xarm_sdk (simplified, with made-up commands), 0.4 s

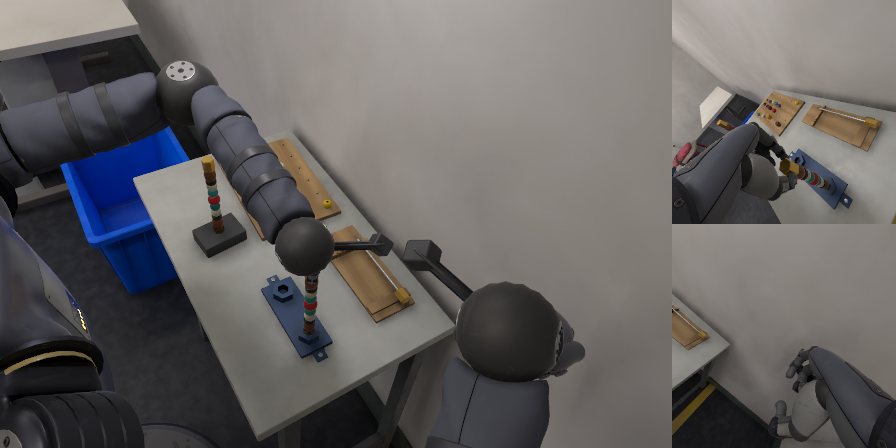R 478 -391 385, 0 0 -100, 100 0 0, 21, tips 16 22 106, 17 73 107, 6 44 74, -10 40 66, -22 39 59. L 460 -66 223, 3 1 -100, -55 -83 -3, 8, tips 15 -30 125, 16 -63 126, 6 -43 74, -10 -40 66, -21 -39 60. Base. Camera 143 -465 895, 45 50 -74, 78 -62 6
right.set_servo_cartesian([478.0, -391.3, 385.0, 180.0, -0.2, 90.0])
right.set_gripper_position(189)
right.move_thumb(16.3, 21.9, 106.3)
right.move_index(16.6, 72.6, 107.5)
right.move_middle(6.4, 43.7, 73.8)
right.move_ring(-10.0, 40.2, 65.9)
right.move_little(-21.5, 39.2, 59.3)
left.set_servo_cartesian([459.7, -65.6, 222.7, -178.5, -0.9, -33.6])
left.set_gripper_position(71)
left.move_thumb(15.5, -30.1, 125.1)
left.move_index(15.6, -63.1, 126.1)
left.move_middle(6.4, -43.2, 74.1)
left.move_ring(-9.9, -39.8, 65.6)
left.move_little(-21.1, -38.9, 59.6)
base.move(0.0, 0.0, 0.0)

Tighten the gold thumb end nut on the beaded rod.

right.set_servo_cartesian([477.9, -391.2, 385.0, 180.0, -0.1, 90.0])
right.set_gripper_position(187)
right.move_thumb(16.5, 22.5, 106.0)
right.move_index(17.2, 72.7, 107.4)
right.move_middle(6.5, 43.6, 73.3)
right.move_ring(-10.1, 40.3, 65.4)
right.move_little(-20.8, 38.6, 59.5)
left.set_servo_cartesian([460.3, -64.7, 222.3, -178.6, 0.5, -72.3])
left.set_gripper_position(0)
left.move_thumb(15.7, -42.2, 121.3)
left.move_index(17.0, -51.1, 122.0)
left.move_middle(6.4, -43.2, 71.6)
left.move_ring(-9.9, -39.8, 62.6)
left.move_little(-20.6, -38.9, 56.5)
